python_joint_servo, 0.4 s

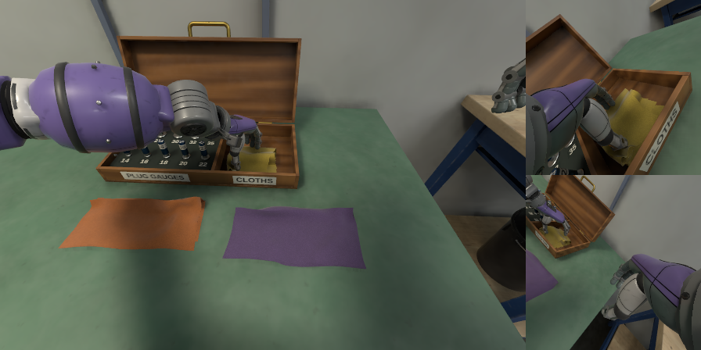R joints -17 96 79 115 -82 79 -164, 449 -326 250, 0 1 -100, 95 31 1, 46, tips 15 16 124, 21 78 125, 4 78 125, -12 77 122. L joints 125 39 -105 101 57 -43 51, 604 66 37, 11 -5 -99, -88 47 -12, 68, tips 15 -5 125, 21 -88 125, 4 -88 125, -12 -89 122. Torso joints 361. Base. Head 3 46. Camera 187 4 392, 70 3 -72, 5 -100 0
right.servo_j([-0.292, 1.683, 1.377, 2.009, -1.427, 1.386, -2.868])
right.gripper.move(0.046)
right.move_thumb(0.015, 0.016, 0.124)
right.move_index(0.021, 0.078, 0.125)
right.move_middle(0.004, 0.078, 0.125)
right.move_ring(-0.012, 0.077, 0.122)
left.servo_j([2.183, 0.689, -1.839, 1.762, 0.987, -0.752, 0.891])
left.gripper.move(0.068)
left.move_thumb(0.015, -0.005, 0.125)
left.move_index(0.021, -0.088, 0.125)
left.move_middle(0.004, -0.088, 0.125)
left.move_ring(-0.012, -0.089, 0.122)
torso.move(0.361)
base.move(0.000, 0.000, 0.000)
head.move(0.050, 0.798)

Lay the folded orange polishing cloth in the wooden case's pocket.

right.gripper.move(0.047)
right.move_thumb(0.015, 0.015, 0.124)
right.move_middle(0.004, 0.077, 0.125)
right.move_ring(-0.013, 0.078, 0.123)
left.servo_j([2.197, 0.730, -1.847, 1.780, 1.059, -0.701, 0.783])
left.move_thumb(0.015, -0.004, 0.124)
left.move_ring(-0.012, -0.089, 0.121)
head.move(0.051, 0.799)
